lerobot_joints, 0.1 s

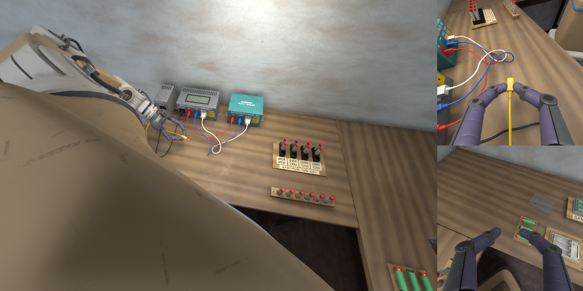R joints 27 46 -61 119 54 -96 132, 424 -377 1018, 52 -37 -77, -58 -82 0, 31, tips 0 -24 146, 0 24 146. L joints 15 79 -78 74 -5 50 114, 231 451 901, 29 -70 -65, -94 -33 -7, 5, tips 0 12 145, 0 -10 146. Torso joints 659. Base. Head 45 60. Camera 61 50 1512, 35 36 -86, 71 -70 0
{"right_j1.pos": 26.9, "right_j2.pos": 46.2, "right_j3.pos": -61.5, "right_j4.pos": 118.5, "right_j5.pos": 53.8, "right_j6.pos": -96.2, "right_j7.pos": 131.7, "right_grip.pos": 25, "right_thumb_x.pos": 0.0, "right_thumb_y.pos": -24.0, "right_thumb_z.pos": 146.1, "right_index_x.pos": 0.0, "right_index_y.pos": 23.8, "right_index_z.pos": 146.4, "left_j1.pos": 15.4, "left_j2.pos": 79.0, "left_j3.pos": -78.0, "left_j4.pos": 73.6, "left_j5.pos": -5.4, "left_j6.pos": 50.1, "left_j7.pos": 113.8, "left_grip.pos": 4, "left_thumb_x.pos": 0.0, "left_thumb_y.pos": 11.6, "left_thumb_z.pos": 144.7, "left_index_x.pos": 0.0, "left_index_y.pos": -10.3, "left_index_z.pos": 145.8, "t1.pos": 658.9, "forward.pos": 0.0, "left.pos": 0.0, "turn_left.pos": 0.0, "pan.pos": 45.3, "tilt.pos": 59.6}

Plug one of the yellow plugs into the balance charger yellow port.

{"right_j1.pos": 26.8, "right_j2.pos": 46.2, "right_j3.pos": -61.4, "right_j4.pos": 118.4, "right_j5.pos": 53.9, "right_j6.pos": -96.2, "right_j7.pos": 131.5, "right_grip.pos": 25, "right_thumb_x.pos": 0.0, "right_thumb_y.pos": -23.4, "right_thumb_z.pos": 145.6, "right_index_x.pos": 0.0, "right_index_y.pos": 24.1, "right_index_z.pos": 146.5, "left_j1.pos": -2.4, "left_j2.pos": 80.6, "left_j3.pos": -69.3, "left_j4.pos": 85.4, "left_j5.pos": 20.1, "left_j6.pos": 30.4, "left_j7.pos": 135.0, "left_grip.pos": 0, "left_thumb_x.pos": 0.0, "left_thumb_y.pos": -25.2, "left_thumb_z.pos": 118.8, "left_index_x.pos": 0.0, "left_index_y.pos": 40.7, "left_index_z.pos": 98.9, "t1.pos": 658.9, "forward.pos": 0.1, "left.pos": 0.1, "turn_left.pos": 0.0, "pan.pos": 45.4, "tilt.pos": 59.6}
